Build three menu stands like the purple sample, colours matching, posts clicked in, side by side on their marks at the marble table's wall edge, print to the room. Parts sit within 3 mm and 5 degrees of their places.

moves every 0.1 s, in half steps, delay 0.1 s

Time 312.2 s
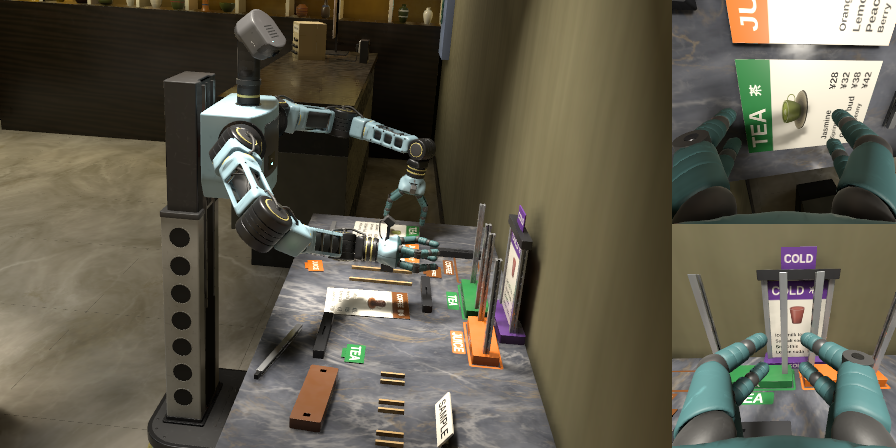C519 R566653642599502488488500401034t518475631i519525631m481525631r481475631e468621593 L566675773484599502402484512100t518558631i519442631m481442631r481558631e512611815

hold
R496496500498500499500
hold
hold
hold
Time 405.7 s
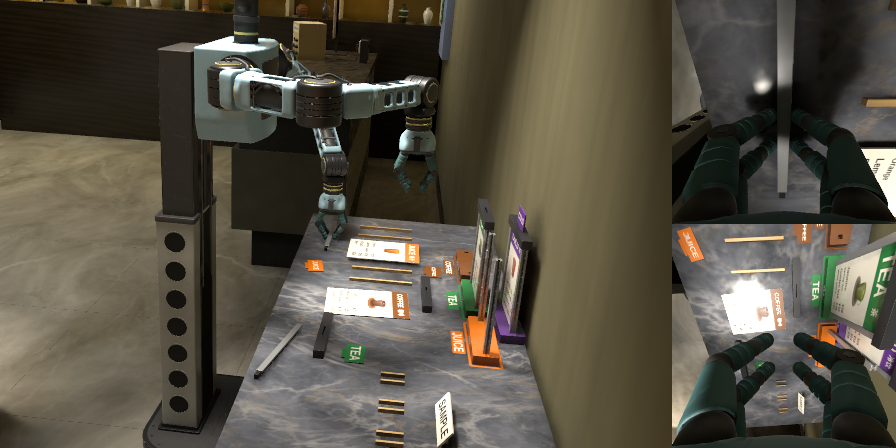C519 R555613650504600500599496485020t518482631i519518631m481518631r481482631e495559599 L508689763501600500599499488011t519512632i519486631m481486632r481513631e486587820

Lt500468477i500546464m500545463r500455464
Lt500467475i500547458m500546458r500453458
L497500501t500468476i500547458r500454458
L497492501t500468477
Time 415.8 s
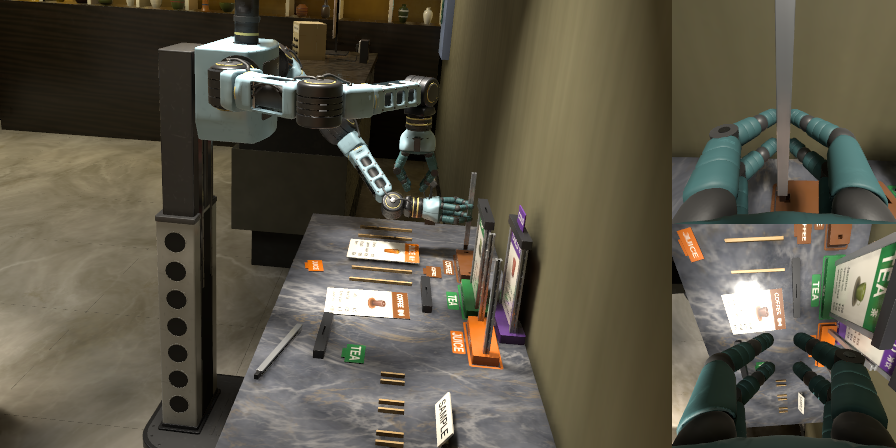C519 R555613650504600500599496485020t518482631i519518631m481518631r481482631e495559599 L607656733599500490490500401006t519511630i519488630m481488630r481510630e508606777

L498512499
L497512501
L497498501
hold
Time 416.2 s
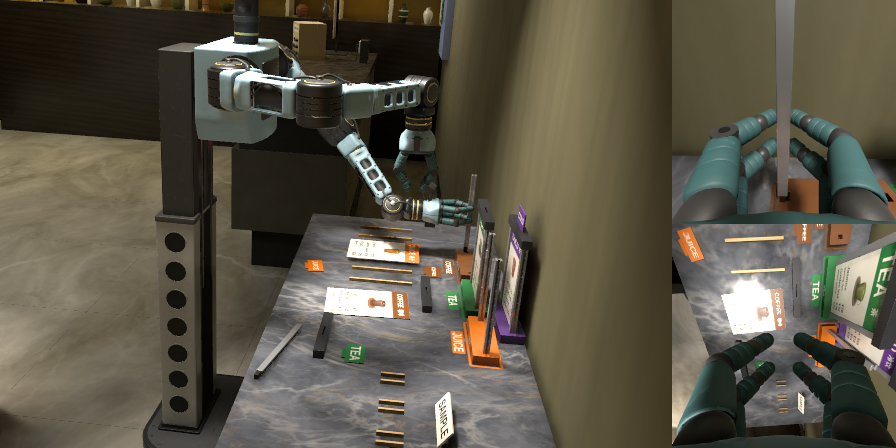C519 R554613650504600500599496485020t518482631i519518631m481518631r481482631e495559599 L607658733599499490490500401006t519511630i519488630m481488630r481510630e508607775

hold
hold
hold
hold
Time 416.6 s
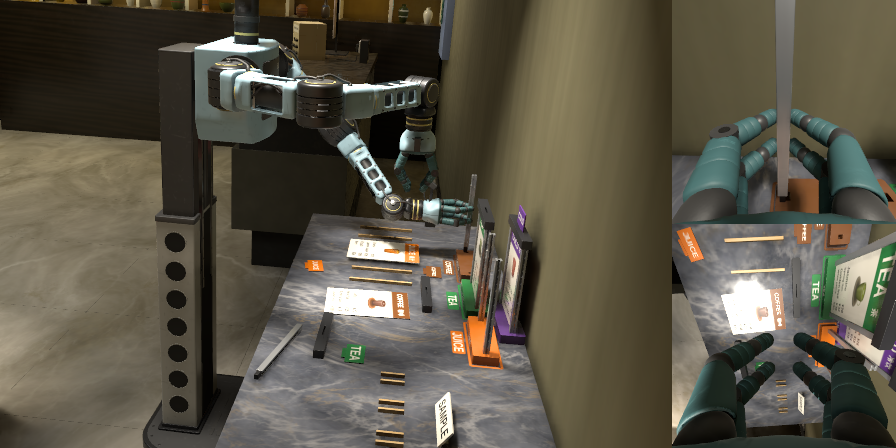C519 R555613650504600500599496485020t518482631i519518631m481518631r481482631e495559599 L607658733599500490490500401006t519511630i519488630m481488630r481510630e508607776

L496490500
L496482500
L496480500
L497484501
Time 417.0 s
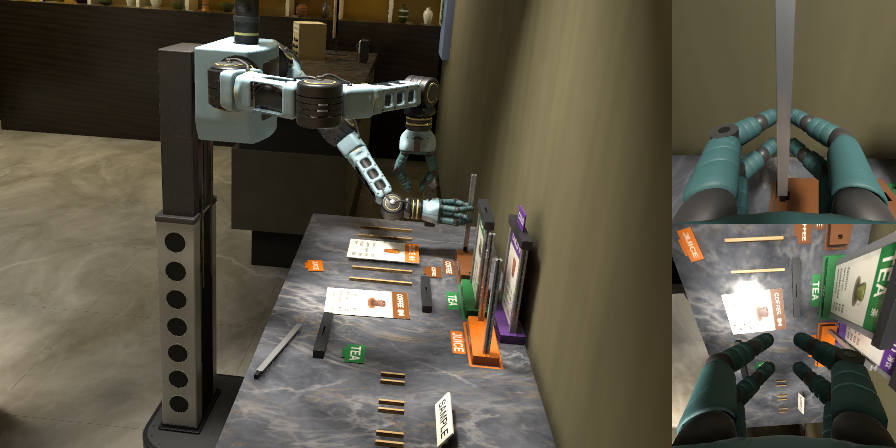C519 R555613650504600500599496485020t518482631i519518631m481518631r481482631e495559599 L607656733599500490490500401006t519511630i519488630m481488630r481510630e508606777

L497490501
hold
hold
hold
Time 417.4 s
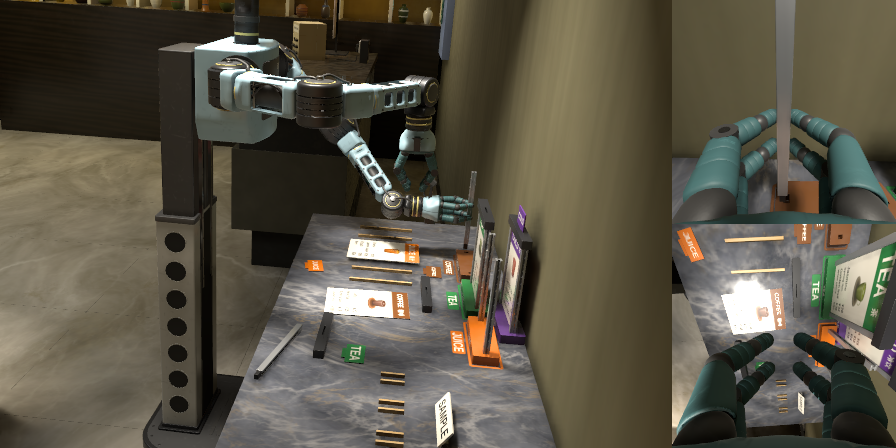C519 R555613650504600500599496485020t518482631i519518631m481518631r481482631e495559599 L607655733599500490490500401006t519511630i519488630m481488630r481510630e508606778

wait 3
L497500501500502500500
L502502501
L502506501
L502508501
L500510500
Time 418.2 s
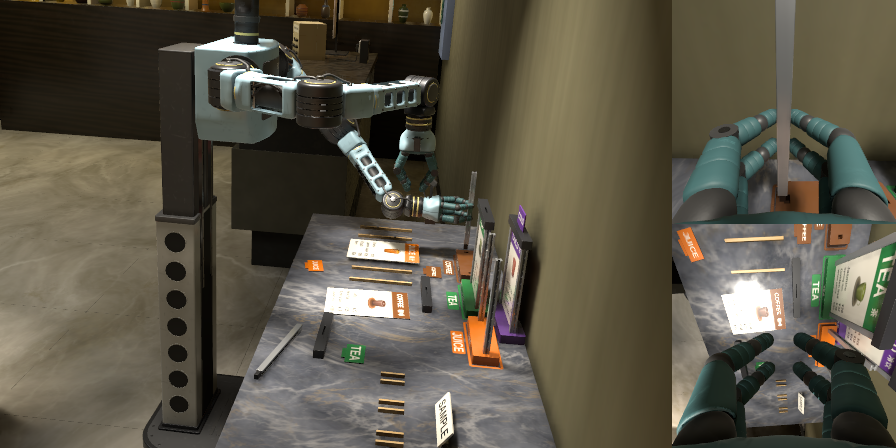C519 R555613650504600500599496485020t518482631i519518631m481518631r481482631e495559599 L607656733599500489489500401006t519511630i519488630m481488630r481510630e508606777

L498512499
L498512499
L497512501
L497498501
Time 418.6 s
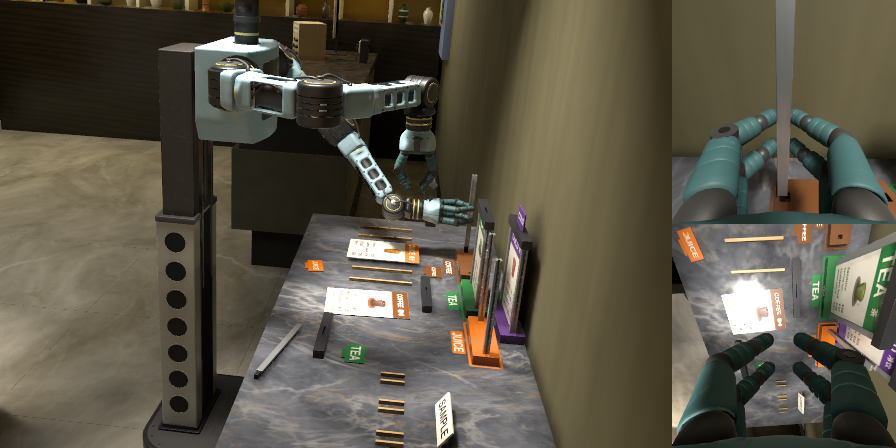C519 R555613650504600500599496485020t518482631i519518631m481518631r481482631e495559599 L607658733599500489489500401006t519511630i519488630m481488630r481510630e508607775

hold
hold
hold
hold
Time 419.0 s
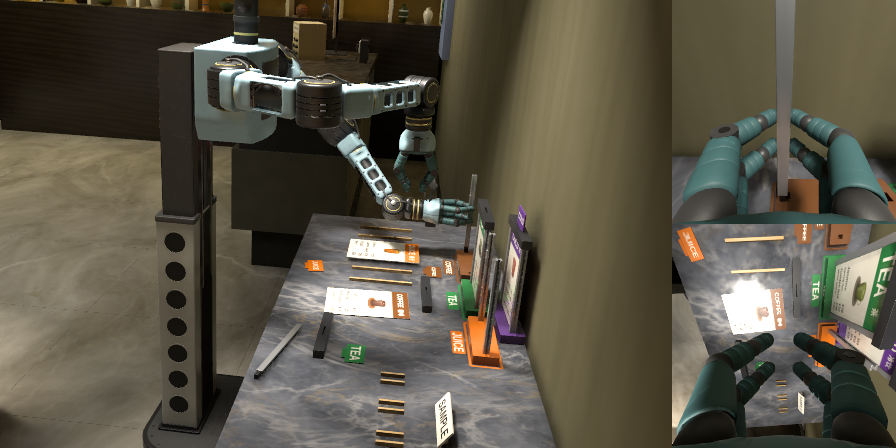C519 R555613650504600500599496485020t518482631i519518631m481518631r481482631e495559599 L607658733599500489489500401006t519511630i519488630m481488630r481510630e508607775

hold
L497490501498500499500
L497482501
L497478501
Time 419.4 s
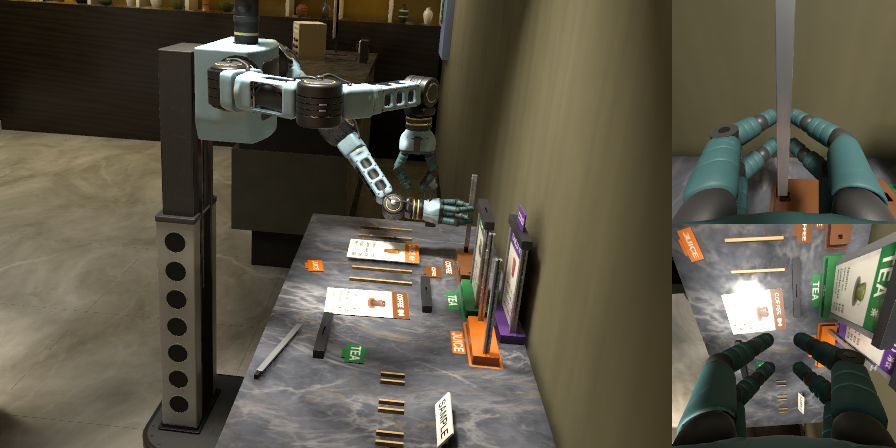C519 R555613650504600500599496485020t518482631i519518631m481518631r481482631e495559599 L607657733599500489489499401006t519511630i519488630m481488630r481510630e508606776

hold
hold
L497494501t500472484m500546455r500455457
L497496501
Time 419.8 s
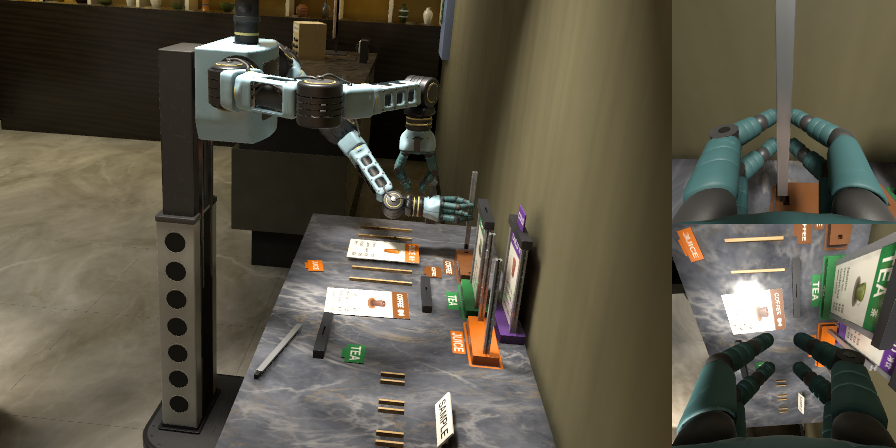C519 R555613650504600500599496485020t518482631i519518631m481518631r481482631e495559599 L607655733599500489489499401006t519511630i519489630m481488630r481510630e508606778

hold
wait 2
L500502500
L500506500
L500508500
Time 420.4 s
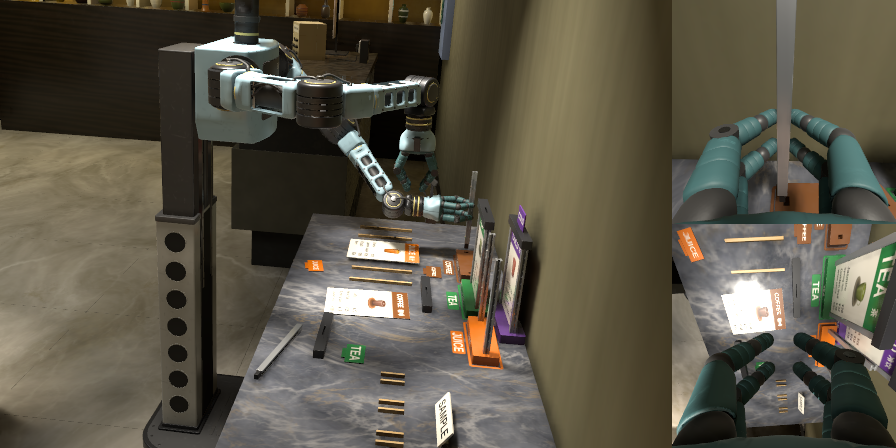C519 R555613650504600500599496485020t518482631i519518631m481518631r481482631e495559599 L607655733599500489489499401006t518511630i519489630m481488630r481510630e508606777

L500510500
L500510500
L497512501
L497512501
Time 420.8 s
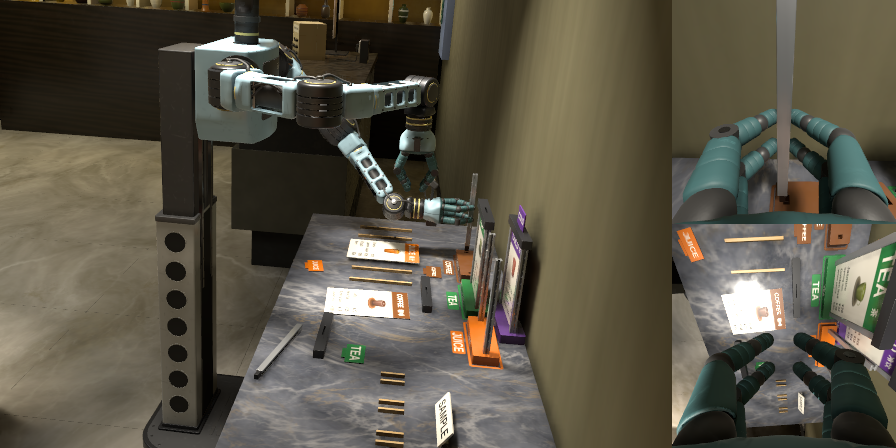C519 R555613650504600500599496485020t518482631i519518631m481518631r481482631e495559599 L608657733599500489489499401006t518511630i519489630m481488630r481510630e508607775

L496512500
L497498501
hold
hold
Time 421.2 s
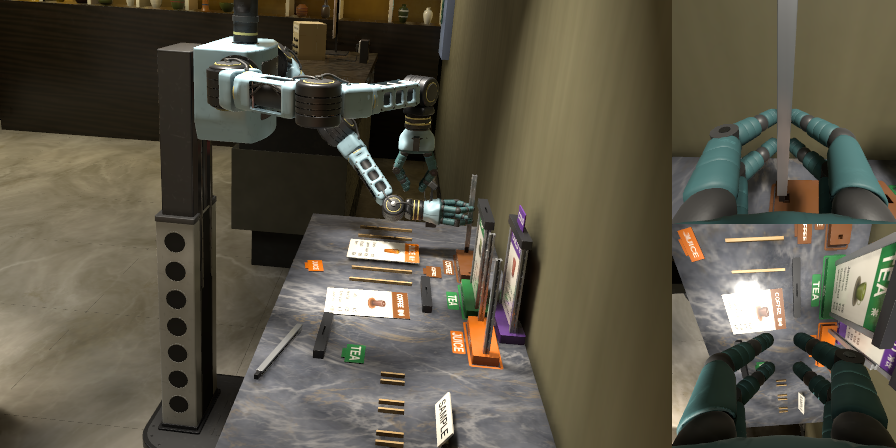C519 R554613650504600500599496485020t518482631i519518631m481518631r481482631e495559599 L608658733599499489489499401006t519511630i519489630m481488630r481510630e508607774

hold
hold
hold
L496488500
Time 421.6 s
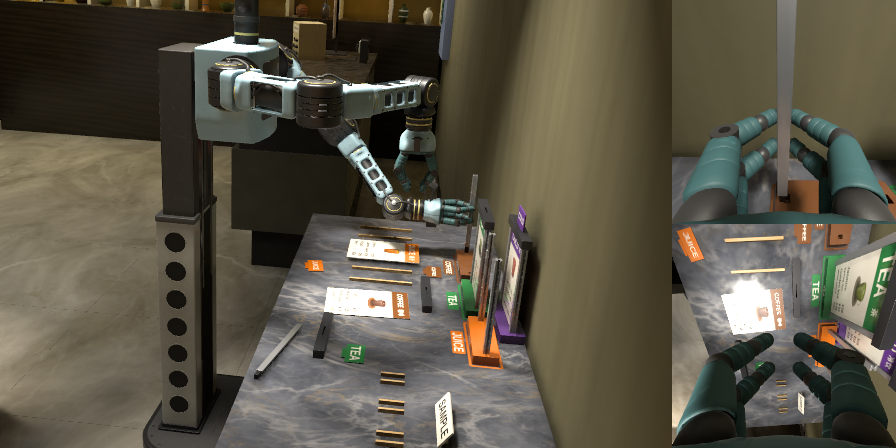C519 R555613650504600500599496485020t518482631i519518631m481518631r481482631e495559599 L608658733599500489489499401006t519511630i519489630m481488630r481511630e508607775

L496482500
L496478500
L497482501
hold
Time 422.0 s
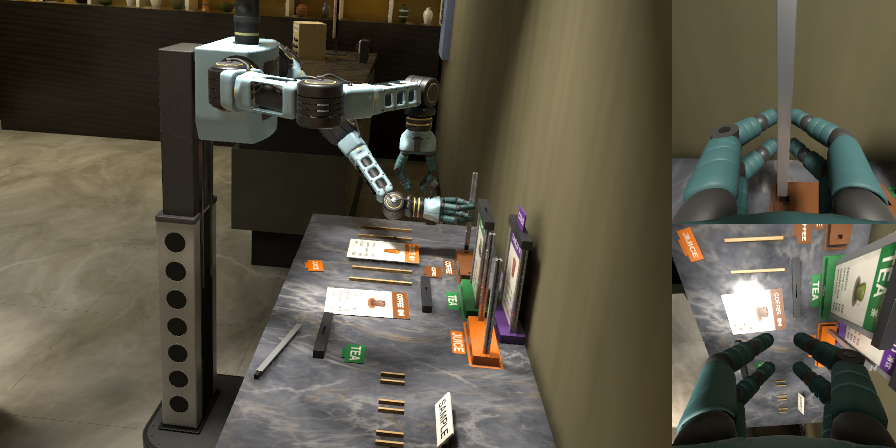C519 R555613650504600500599496485020t518482631i519518631m481518631r481482631e495559599 L607655733599500489489499401006t518511630i519489630m481488630r481510630e508606777

hold
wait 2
L497500501
L496504500501500498500
L495508497
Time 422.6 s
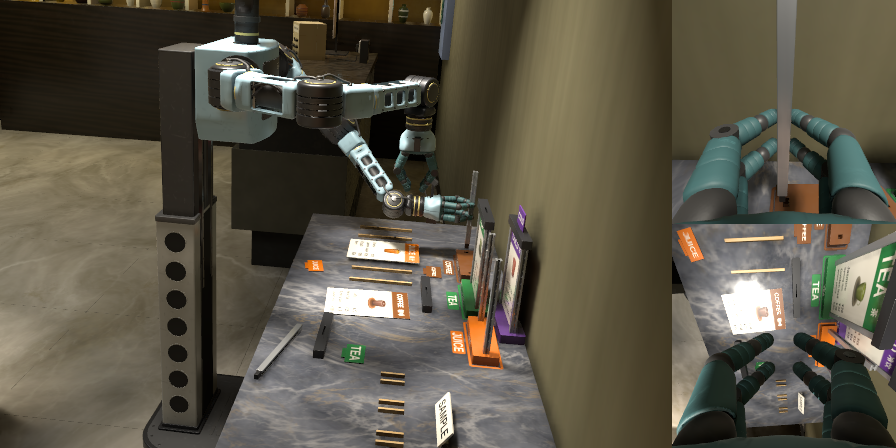C519 R555613650504600500599496485020t518482631i519518631m481518631r481482631e495559599 L608655733599500489489499401006t518511630i519489630m481488630r481510630e508606777

L497512498
L497512498
L497512501
L497512501
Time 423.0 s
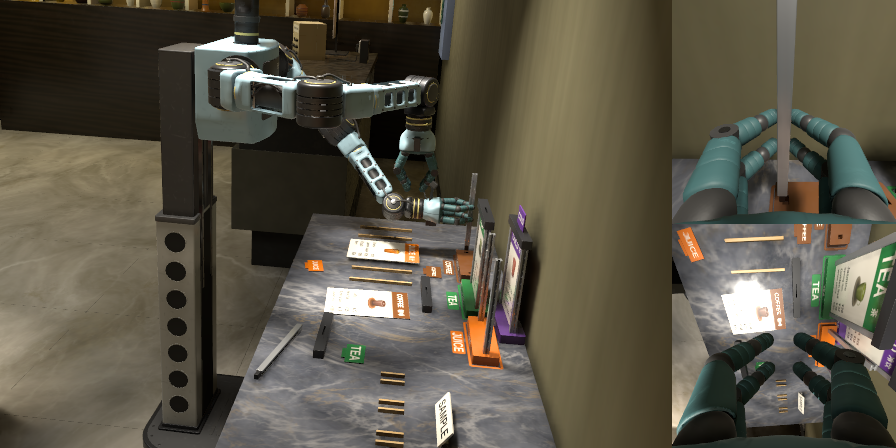C519 R555613650504600500599496485020t518482631i519518631m481518631r481482631e495559599 L607657733599499489489499401006t518511630i519489630m481488630r481510630e508607775

L497510501
L497498501
hold
hold
